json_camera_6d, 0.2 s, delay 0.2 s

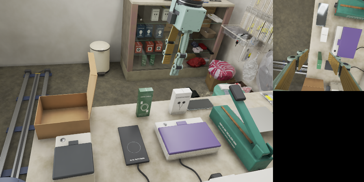R 142 -111 857, -17 79 59, 24 61 -76, 80. Camera 679, 9 -79 -61
{"arm": {"position": [0.142, -0.111, 0.857], "rotation": [0.956, -0.017, 0.292, 0.242, 0.609, -0.755], "gripper": 0.080}}

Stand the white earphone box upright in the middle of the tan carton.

{"arm": {"position": [0.210, -0.058, 0.895], "rotation": [0.960, -0.021, 0.279, 0.233, 0.610, -0.757], "gripper": 0.080}}
